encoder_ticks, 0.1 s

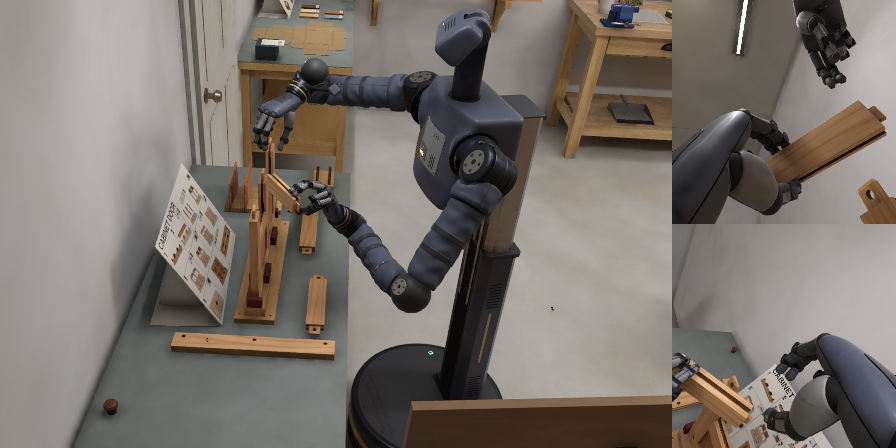R joints 75 38 -51 121 56 -76 45, 529 -48 472, 26 26 -93, 81 46 36, 42, tips 15 18 124, 23 75 126, 6 75 125, -10 40 66, -21 39 59. L joints 37 21 -83 106 -96 -98 83, 494 66 374, 94 33 13, 13 2 -99, 32, tips 14 -24 124, 23 -70 125, 5 -70 125, -10 -43 56, -22 -42 51. Torso joints 790. Base. Camera 759 1440 1268, -22 -80 -56, -97 23 5
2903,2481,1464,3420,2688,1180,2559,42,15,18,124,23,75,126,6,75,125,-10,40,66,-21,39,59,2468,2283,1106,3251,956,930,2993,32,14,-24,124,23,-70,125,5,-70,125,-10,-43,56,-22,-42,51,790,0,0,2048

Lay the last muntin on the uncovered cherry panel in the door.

2953,2424,1428,3415,2652,1113,2583,42,15,18,125,23,75,126,6,75,126,-10,40,66,-21,39,59,2516,2206,1116,3163,892,916,2915,17,19,-65,106,21,-48,117,5,-47,115,-10,-44,56,-22,-42,51,789,0,0,2048
